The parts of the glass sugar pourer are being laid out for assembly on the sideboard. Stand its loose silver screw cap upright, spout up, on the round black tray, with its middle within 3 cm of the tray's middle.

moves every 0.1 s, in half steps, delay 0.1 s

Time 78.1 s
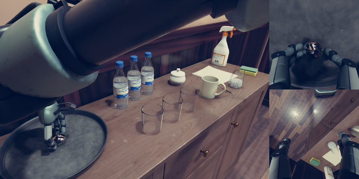C529 R670557421500600500401500512126t500425646i512574647m488574647e661525346 L431613367500600501508501400063t500540645i512460647m488461647e463524299

L504474499499518494500m500495500
L505462497498524491500m500499500
L506452499498532489500
L506446499498536487500
L510446502498536487500
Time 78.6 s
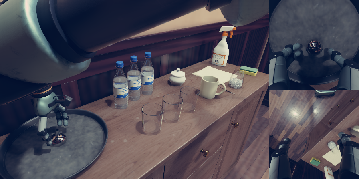C529 R670557421500600500401500512126t500425646i512574647m488574647e661525346 L432606367507600499489500401076t500547645i512454647m488454647e461519300

L512446502498536487500
L516448503498538487500
L518450504498538487500
L518452504498534487500
L518458504498530489500
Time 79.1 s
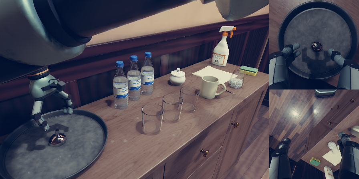C529 R670557421500600500401500512126t500425646i512574647m488574647e661526346 L435592369517598493454502411076t500547645i512454647m488454647e460514303

L516468501498524491500
L513476498499518494500
L507486497
hold
hold
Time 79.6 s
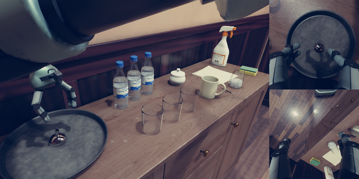C529 R670557421500600500401500512126t500425646i512574647m488574647e661526346 L438586370522597489441504420076t500547645i512454647m488454647e460514306

hold
L503496496500500500500
hold
hold
hold
hold
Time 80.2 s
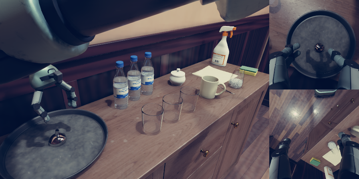C529 R670557421500600500401500512126t500425646i512574647m488574647e661526346 L438586370522597489441504419076t500547645i512454647m488454647e460514306

hold
hold
hold
hold
hold
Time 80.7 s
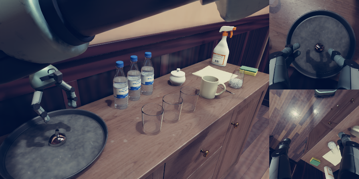C529 R670557421500600500401500512126t500425646i512574647m488574647e661526346 L438586370522597489441504419076t500547645i512454647m488454647e460514306

done
